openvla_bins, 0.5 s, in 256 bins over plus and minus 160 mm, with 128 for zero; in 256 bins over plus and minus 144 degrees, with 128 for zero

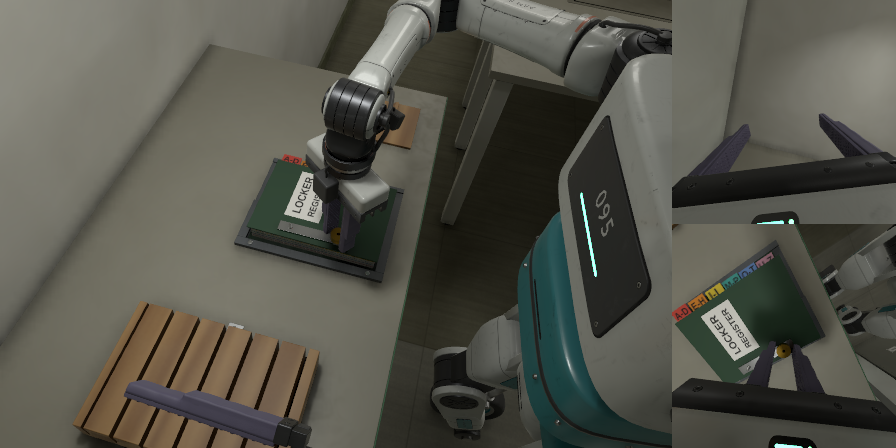R 4 16 821, -7 59 81, 59 68 -44, 32. L -164 195 387, -96 -25 16, 27 -95 16, 128. Base. Camera 735, 6 -58 -81

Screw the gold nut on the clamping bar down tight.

128 128 128 128 130 130 0 128 128 128 128 128 128 255 128 128 128
